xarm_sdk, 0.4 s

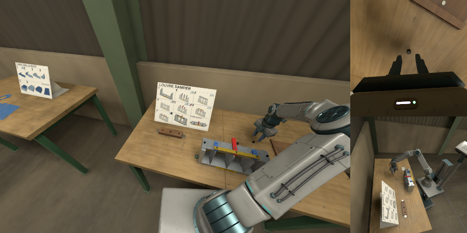R 476 -358 60, 0 0 -100, -96 -29 0, 34. Base. Camera 5 153 679, 72 3 -69, 4 -100 0
arm.set_servo_cartesian([476.4, -358.4, 60.5, -180.0, 0.0, -72.9])
arm.set_gripper_position(263)
base.move(0.0, 0.0, 0.0)

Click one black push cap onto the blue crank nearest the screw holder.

arm.set_servo_cartesian([476.3, -358.8, 21.1, -180.0, 0.1, -72.9])
